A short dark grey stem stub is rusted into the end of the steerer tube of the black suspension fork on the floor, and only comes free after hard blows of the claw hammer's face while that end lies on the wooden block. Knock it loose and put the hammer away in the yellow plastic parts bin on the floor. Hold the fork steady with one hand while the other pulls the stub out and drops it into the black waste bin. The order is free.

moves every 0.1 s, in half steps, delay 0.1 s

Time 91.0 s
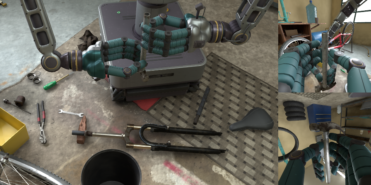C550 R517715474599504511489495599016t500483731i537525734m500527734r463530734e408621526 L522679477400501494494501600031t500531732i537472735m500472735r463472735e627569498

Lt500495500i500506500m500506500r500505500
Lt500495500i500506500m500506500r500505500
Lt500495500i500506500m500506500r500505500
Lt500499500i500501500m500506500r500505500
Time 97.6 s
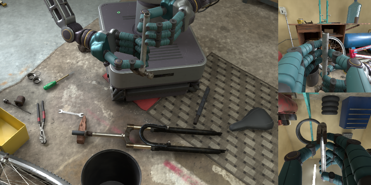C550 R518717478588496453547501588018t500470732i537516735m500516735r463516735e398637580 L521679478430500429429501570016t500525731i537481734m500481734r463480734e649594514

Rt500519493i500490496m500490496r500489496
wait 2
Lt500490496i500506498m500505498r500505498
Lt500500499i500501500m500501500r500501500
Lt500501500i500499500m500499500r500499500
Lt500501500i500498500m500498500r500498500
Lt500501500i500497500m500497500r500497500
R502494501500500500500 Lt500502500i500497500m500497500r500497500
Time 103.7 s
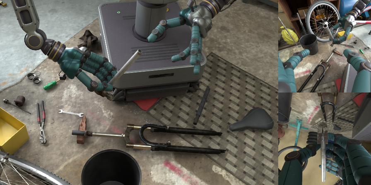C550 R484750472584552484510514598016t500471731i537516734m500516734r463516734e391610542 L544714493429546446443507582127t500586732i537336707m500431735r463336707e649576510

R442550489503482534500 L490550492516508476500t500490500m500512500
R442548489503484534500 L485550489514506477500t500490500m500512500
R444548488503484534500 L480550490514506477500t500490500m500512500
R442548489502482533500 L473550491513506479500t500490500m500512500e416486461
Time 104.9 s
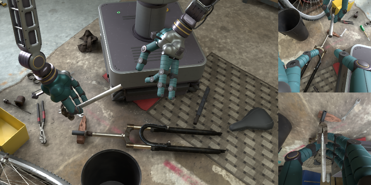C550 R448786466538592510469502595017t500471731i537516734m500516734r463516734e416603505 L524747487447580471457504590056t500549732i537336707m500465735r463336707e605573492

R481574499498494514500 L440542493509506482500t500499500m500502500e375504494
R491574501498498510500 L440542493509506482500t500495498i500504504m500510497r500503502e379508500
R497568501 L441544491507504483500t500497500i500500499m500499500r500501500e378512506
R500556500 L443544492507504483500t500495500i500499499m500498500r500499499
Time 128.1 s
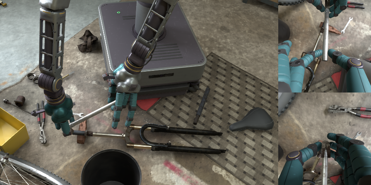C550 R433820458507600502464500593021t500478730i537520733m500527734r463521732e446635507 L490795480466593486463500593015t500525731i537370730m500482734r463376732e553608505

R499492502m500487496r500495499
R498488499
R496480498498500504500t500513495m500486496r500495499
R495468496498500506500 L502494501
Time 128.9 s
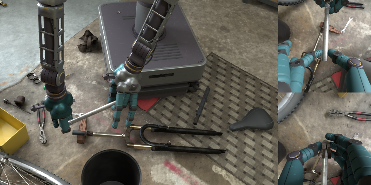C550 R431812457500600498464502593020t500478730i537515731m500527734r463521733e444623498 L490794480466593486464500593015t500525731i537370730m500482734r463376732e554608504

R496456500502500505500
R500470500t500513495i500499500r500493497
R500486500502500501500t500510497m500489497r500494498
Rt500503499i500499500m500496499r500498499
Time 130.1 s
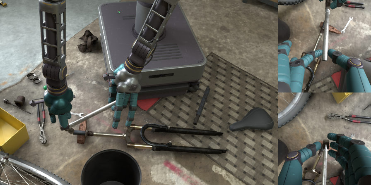C550 R430806457496600498464501593033t500472730i537524732m500533735r463528734e447612491 L490795480466593486463500593015t500525731i537370730m500482734r463376732e554608505

Rt500497501i500504502m500497500
Ri500503501
Rt500498500
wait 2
R506516502502500496500
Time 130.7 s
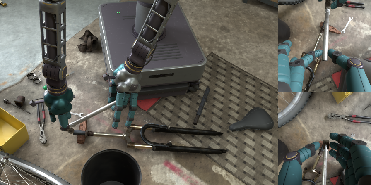C550 R430806457496600498464501593035t500467732i537530735m500531734r463529734e447612491 L490795480466593486463500593015t500525731i537370730m500482734r463376732e554608505

R510536502504500491500
R512552507505500489500
R511548505503500488500
R511540505502502490500
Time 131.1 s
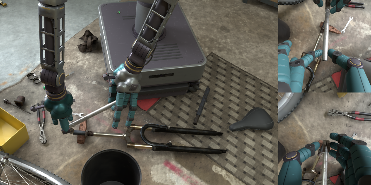C550 R432814458502600502464499593035t500467732i537530735m500531734r463530734e445622497 L490795480466593486463500593015t500525731i537370730m500482734r463376732e553608505

R506530502499502493500
R504516502
hold
hold
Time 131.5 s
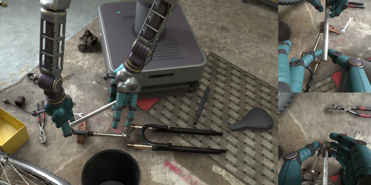C550 R434820458507600503465500594036t500467732i537530735m500531734r463530734e446635506 L490795480466593486463500593015t500525731i537370730m500482734r463376732e553608505

Rt500502500i500497500m500497500r500497500
Rt500508500i500491500m500492500r500492500
Rt500504500i500499500m500498500r500499500
Rt500503499i500500499m500499499r500500499
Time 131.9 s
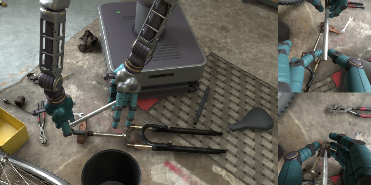C550 R434820458506600502465500594029t500470732i537526735m500528735r463525735e446634506 L490795480466593486463500593015t500525731i537370730m500482734r463376732e554608505

Rt500506497i500499498m500497498r500499498
Rt500513494i500494497m500493497r500494497
Rt500513494i500493498m500492497r500493498
Rt500512496i500493499m500490498r500493499
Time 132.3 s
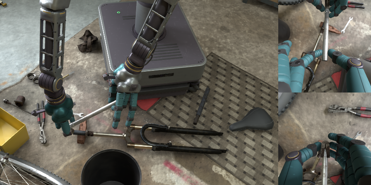C550 R434820458506600502465500594022t500477729i537523732m500528734r463523732e446634506 L490795480466593486463500593015t500525731i537370730m500482734r463376732e554608505

R500492500i500495499m500489497
R500486500m500488497r500495499
R498480499498500504500t500510496i500497499m500487496r500494498
R494466498498500506500t500511496 L504494502
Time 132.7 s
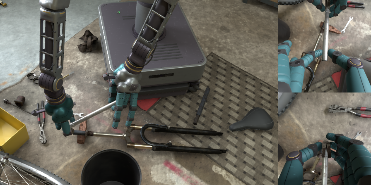C550 R434819458506600502465501594021t500478729i537518731m500528734r463521733e446634506 L490795480466593486463500593015t500525731i537370730m500482734r463376732e554608505

R493450495497500507500i500498500m500487496r500494498
R494438493496500509500 L504496500
R495436496498500510500m500486496r500493498 L504496500
R496440498501500509500i500499500 L504496500
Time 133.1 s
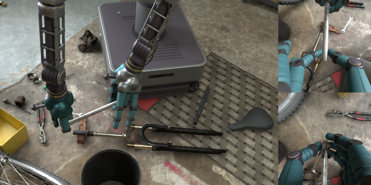C550 R432811457499600497464502593021t500478729i537516731m500527734r463522733e445621496 L491794480466593486463500593015t500525731i537370730m500482734r463376732e554607504

R497450501501500507500
R500468500
R502486501504500502500t500509497m500490497r500493498
Rt500503499m500497499r500498499
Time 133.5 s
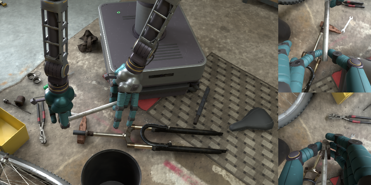C550 R431804457494600496464502593021t500478729i537515731m500527735r463522734e449609488 L491794480465593486464500593015t500525731i537370730m500482734r463376732e555607504

Rt500499500i500501500m500501500r500501500
Rt500499500i500502500m500501500 L499496502
Rt500498499i500503500m500502499r500502499
Rt500498500i500504501m500503500r500502500
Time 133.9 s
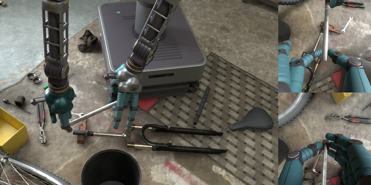C550 R431803457494600497464500593024t500477730i537516731m500528735r463524734e450610488 L491794480465593486463500593015t500525731i537370730m500482734r463376732e555608504

Rt500495500i500508501m500504500r500506500
Rt500494502i500510502m500501500
Rt500493502i500509502
Ri500507502r500502501
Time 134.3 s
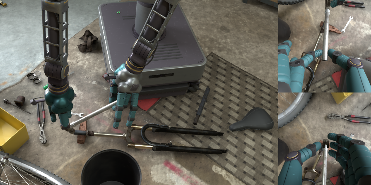C550 R431803457495600498464500593031t500472730i537524733m500531735r463529734e449610488 L491795480466593486463500593015t500525731i537370730m500482734r463376732e554608504

hold
Rt500498501
hold
hold
R504512502502500496500t500499500
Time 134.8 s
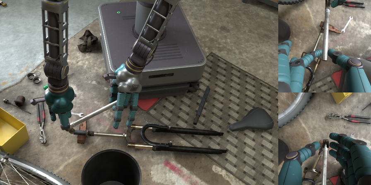C550 R431803457495600498464500593035t500468732i537529734m500531735r463530735e449610488 L491795480466593486463500593015t500525731i537370730m500482734r463376732e554608504

R507528503503500493500e477548536
R510544506504500491500e472568551
R511546505502500490500e478574558
R511544505500502489500
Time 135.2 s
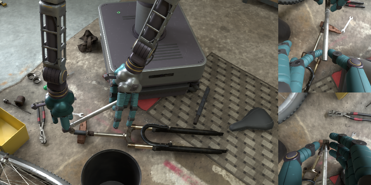C550 R433810457499600501464499593036t500467732i537529734m500531734r463530735e446617493 L491795480466593486463500593015t500525731i537370730m500482734r463376732e554608504

R507538505499502491500
R505530504499500493500 L502496501
R505522504498500495500
R504510502497500497500
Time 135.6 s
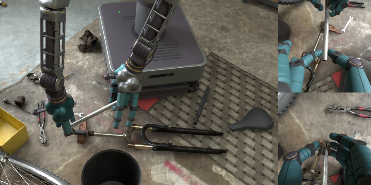C550 R434818458506600503464499593036t500467732i537529734m500531734r463530735e446631504 L491795480466593486463500593015t500525731i537370730m500482734r463376732e554608504

R502502501
hold
Rt500503500i500498501m500497500r500496500
Rt500508500i500493501m500492500r500491500
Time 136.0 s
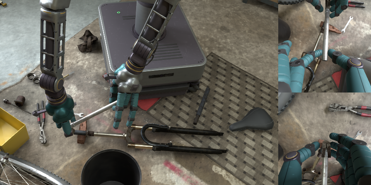C550 R435820458507600502464500593036t500467732i537529734m500531734r463530735e446634506 L491795480466593486463500593015t500525731i537370730m500482734r463376732e555608504

Rt500503500i500499500m500498500r500499500
Rt500503499i500499499m500499499r500499499
Rt500507496i500498498m500497498r500498498
Rt500514494i500494497m500492497r500493497
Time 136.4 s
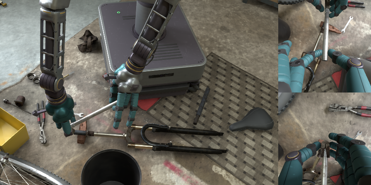C550 R435820458507600502464500593028t500472731i537527734m500528734r463526734e445634506 L491795480466593486463500593015t500525731i537370730m500482734r463376732e555608504

Rt500514494i500493497r500493497
Rt500512496i500493498m500490497r500493498
R500492500m500489497
R498488499499500502500m500488497
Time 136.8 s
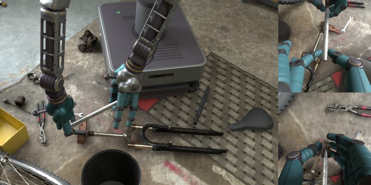C550 R435820458507600502464500593021t500479728i537519731m500528734r463521732e446634506 L491795480466593486463500593015t500525731i537370730m500482734r463376732e555608504

R496480498498500504500t500511497m500487497r500494499
R494464498498500506500t500511496i500498500
R491448496496500509500t500512496m500487496r500493498 L503494503
R491438496496500509500i500498500m500486495 L504494502
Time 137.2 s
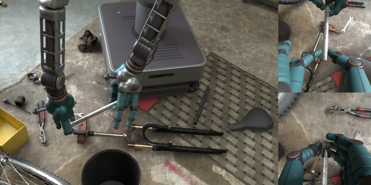C550 R434816458503600500464501593021t500479729i537517731m500528735r463521734e445629503 L491795480466593486463500593015t500525731i537370730m500482734r463376732e555608504

R494432498498500510500t500513495i500498500r500492497 L504496502
R494438500501500509500 L502496501
R498450499501502507500
R500468500503502503500
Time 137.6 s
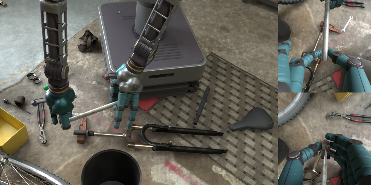C550 R431805457495600496464502593021t500479730i537515731m500527735r463522734e447612491 L492794480465593486463500593015t500525731i537370730m500482734r463376732e555608504

R503484499t500510496m500489497r500493497
Rt500503499m500496499r500497499
Rt500499500i500501500m500501500r500501500
Rt500499500i500502500m500501500
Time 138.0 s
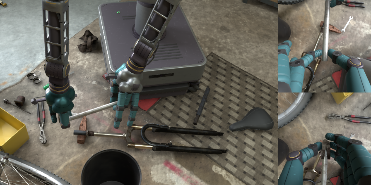C550 R431803457494600497464501593022t500478730i537515731m500528735r463523734e450609488 L492794480465593486463500593015t500525731i537370730m500482734r463376732e555607504

R501492503500500500500t500499499i500503500m500502499r500501499
Rt500498499i500503500m500503499r500502499
R501496503t500494501i500509502m500504500r500506500
Rt500492502i500511503m500502501
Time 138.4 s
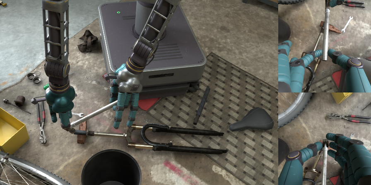C550 R431803457494600497464501593026t500476729i537518731m500530734r463525734e450608488 L492795480466593486463500593015t500525731i537370730m500482734r463376732e555608504

Rt500493502i500510503m500499501r500504501 Li500500499m500528487
Ri500506502m500498500
Rt500497501i500504501 Li500501500
Rr500501500 Li500504502
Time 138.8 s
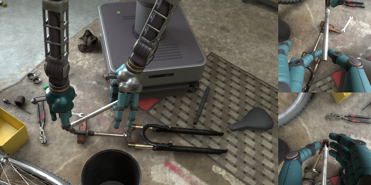C550 R432803457494600497464501593033t500469731i537529734m500530735r463529735e450609488 L492795480466593486463500593015t500525731i537370730m500482734r463376732e555608504

hold
hold
R504512502502500496500t500499500
R507530503503500493500
R508546506504500491500
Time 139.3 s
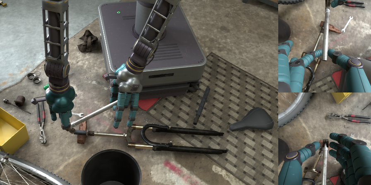C550 R432804457495600498464500593034t500468732i537530735m500530735r463530735e449610489 L492794480466593486463500593015t500525731i537374732m500482734r463376732e555608504

R511548505502500490500
R511546505502500490500
R507540503500500489500
R506532502499500491500
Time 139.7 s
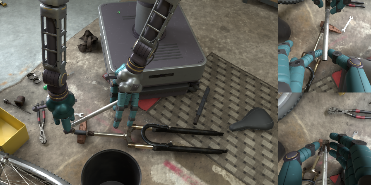C550 R434814458502600502464499593035t500467732i537530735m500530735r463530735e446624498 L492795480466593486463500593015t500525731i537374732m500482734r463376732e555607504

R503522503
R504512502496502498500
hold
R501496503498500499500
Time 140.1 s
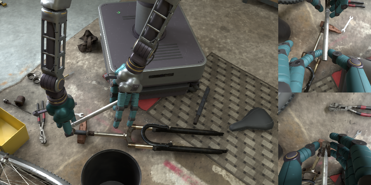C550 R435820458506600503464500593035t500467732i537530735m500530735r463530735e447634505 L492795480466593486463500593015t500525731i537374732m500482734r463376732e555608504

Rt500503500i500497500r500497500
Rt500508500i500492500r500491500
Rt500501500i500499500m500499500r500499500
Rt500507498i500497499m500494499r500497499
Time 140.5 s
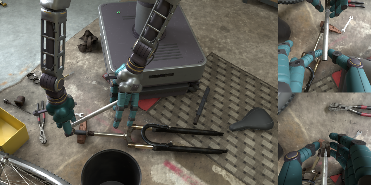C550 R435820459507600502464500593032t500470732i537528735m500530735r463527735e446634506 L492795480466593486463500593015t500525731i537374732m500482734r463376732e555608504

Rt500513495i500493497m500488497r500494497
Rt500519493i500490497m500486497r500490497
hold
Ri500495499m500487496r500494499
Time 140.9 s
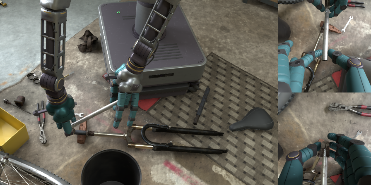C550 R435820459507600502464500593021t500477730i537520732m500527734r463521733e446634506 L492795480466593486463500593015t500525731i537374732m500482734r463376732e555608504

R500494500t500513495i500497499m500485495
R498488499499500502500r500494498
R496480498498500504500i500498500r500494498
R493464497495500507500 L503494503
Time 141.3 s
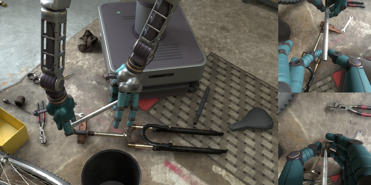C550 R435820459506600502464500593021t500478730i537515731m500527735r463520733e446633505 L492795480466593486463500593015t500525731i537374732m500482734r463376732e555608504

R491450496496500509500
R492434494496500509500
R491432496498500510500 L502496501
R494440500501502509500
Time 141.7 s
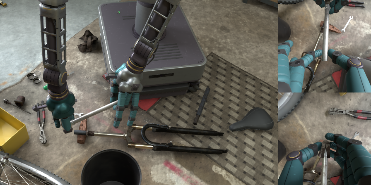C550 R433812458500600498464502593021t500478730i537514731m500527735r463521734e446620496 L492794480466593486463500593014t500525731i537374732m500482734r463376732e555607504

R497454501501502507500
R500468500m500485496r500492497
R502482501502500501500t500510497m500488497r500493498 L499496502
Rt500503499m500496499r500498499
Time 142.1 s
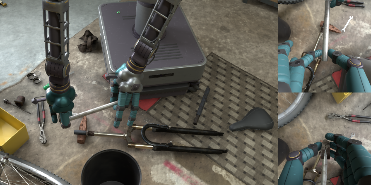C550 R432803458494600496464502593021t500478730i537514731m500527735r463522734e450609488 L492794480465593486464500593014t500524731i537374732m500482734r463376732e556607504

Rt500499500i500501500m500501500r500501500
Ri500502500m500502499
Rt500499499i500503500m500502499r500501499
Rt500498499i500503500m500503499r500502499
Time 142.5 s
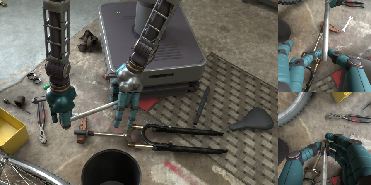C550 R432803457494600497464501593024t500476730i537515731m500528735r463524735e450609487 L492794480465593486463500593014t500524731i537374732m500482734r463376732e555607504

Rt500494500i500510501m500505500r500506500
Rt500493501i500511502m500502500r500506500
Rt500493502i500510503m500500501r500505501
Ri500506502m500498500
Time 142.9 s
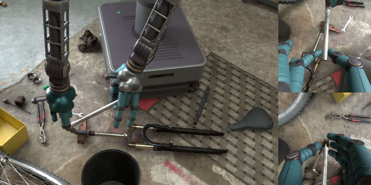C550 R432803457494600497464501593032t500472730i537523732m500532734r463528734e450608488 L492794481466593486463500593014t500524731i537374732m500482734r463376732e555607504

Ri500504501
hold
hold
R504512502502500496500t500499500
R507530503503500493500e477550536
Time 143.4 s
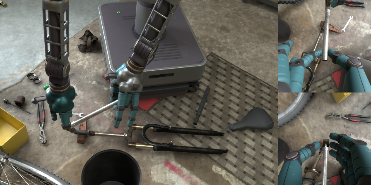C550 R432803457494600497464501593034t500468732i537530734m500531735r463530735e450608488 L492794481466593486463500593014t500524731i537374732m500482734r463376732e555607504

R508546506504500491500e472572551 L502496501
R510548506502500490500e475576557
R509546504502500490500
R507540503500500489500
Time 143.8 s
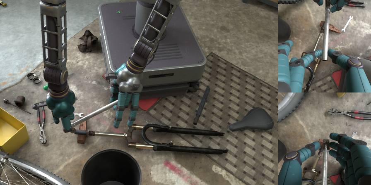C550 R434811458500600501464499593035t500467732i537530734m500531735r463530735e446620496 L492795480466593486463500593014t500524731i537374732m500482734r463376732e555607504

R506532502499500493500
R505524504498500495500
R506512502
hold
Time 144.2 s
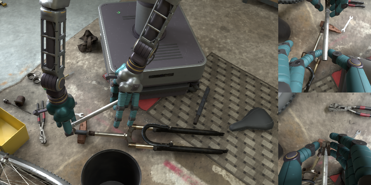C550 R436819459506600503464499593035t500467732i537530734m500531735r463530735e446633505 L492795480466593486463500593014t500524731i537374732m500482734r463376732e555607504

hold
Rt500502500i500498500r500497500
Rt500508500i500492500r500491500
Rt500500501i500501500r500499500
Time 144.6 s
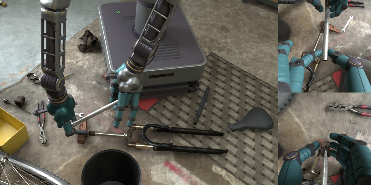C550 R436820459506600502464500593035t500468732i537530734m500531735r463530735e446633506 L492795481466593486463500593014t500524731i537374732m500482734r463376732e555608504

Rt500503499i500500499m500497500r500499499
Rt500507496i500499498m500494498r500499498
Rt500515493i500493497m500490497r500494497
Rt500514494i500493498r500493497
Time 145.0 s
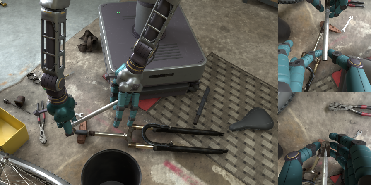C550 R436820459506600502464500593029t500472731i537528733m500529734r463526734e446633506 L492795481466593486463500593014t500524731i537374732m500482734r463376732e555608504

Rt500512496i500493499m500491498r500493498
R500492500m500489497
R498488499i500497500
R496480498498500504500t500510497i500498500m500487497r500494499
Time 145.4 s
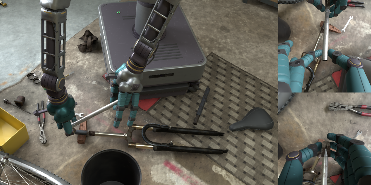C550 R436820459506600502464500593021t500479728i537519732m500528734r463522732e446633506 L492795480466593486463500593014t500524731i537374732m500482734r463376732e555607504

R494464498497502507500i500498500 L504496502
R491448496496500509500
R493438497496500509500t500512496i500498500m500486496r500493498 L505494504
R493432497498500510500i500498500r500492498 L503494503
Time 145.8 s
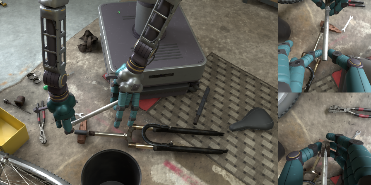C550 R434815458502600499464501593021t500478729i537517731m500528735r463521733e445624499 L493795480466593486463500593014t500524731i537374732m500482734r463376732e556607504

R496438498501500509500
R496450498501500507500
R499470502t500513495i500499500m500485496r500490496
R502486501502502501500t500510496m500489497r500492497
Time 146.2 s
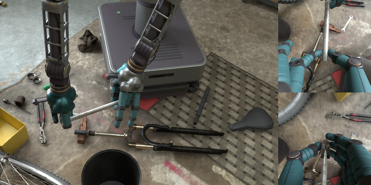C550 R432804458495600496464502593021t500479730i537516731m500528735r463522735e449610489 L493794481465593486463500593014t500524731i537374732m500482734r463376732e556607504

R502492501t500503499m500496499r500497499
R503492499t500499500i500501500m500501500r500501500
Rt500499500i500502500m500502500r500501500
Rt500499499i500503500r500502499
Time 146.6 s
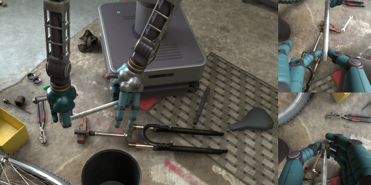C550 R432803458494600497464501593023t500477730i537515731m500528735r463523735e450609488 L493794481465593486463500593013t500524731i537374732m500482734r463376732e556607504

Rt500498499i500504500m500503499r500502499
Rt500494500i500509501m500505499r500506500
Rt500493501i500510502m500502499
Rt500493502i500509502m500499500
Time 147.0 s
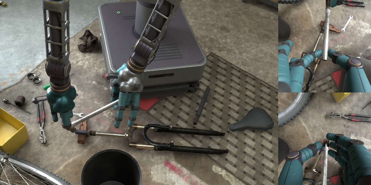C550 R433803458494600497465501594028t500475730i537520732m500531735r463526734e450608487 L493794481466593486463500593013t500524731i537374732m500483734r463376732e556607504

Ri500506502m500498500r500502500
hold
Rt500498501i500502501
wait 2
R516496509503500493500t500497500i500503500m500502500r500503500
